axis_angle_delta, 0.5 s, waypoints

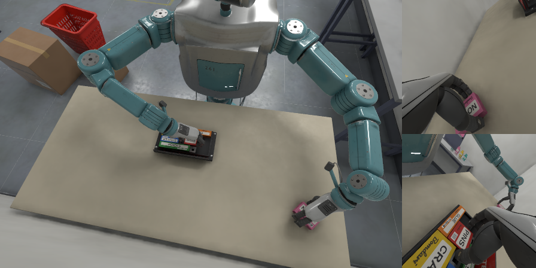R 469 -71 39, 1 0 -100, -2 100 0, 47, tips 15 14 124, 21 77 126, 4 76 125. L 654 372 24, 1 0 -100, -75 67 0, 57, tips 16 -11 124, 21 -83 126, 4 -83 126. Base. Camera 745 48 745, -41 -11 -91, -18 98 -4

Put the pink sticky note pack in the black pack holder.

right position: 0.0 0.0 2.8; gripper: 6.2; thumb: 0.0 -0.9 0.0; index: 0.0 1.0 0.0; middle: 0.0 1.1 0.0
left position: 0.0 0.0 -0.1; gripper: 3.2; thumb: 0.0 -1.4 -0.1; index: 0.0 1.0 -0.1; middle: 0.0 0.6 -0.1
base: 0.0 0.0 0.0
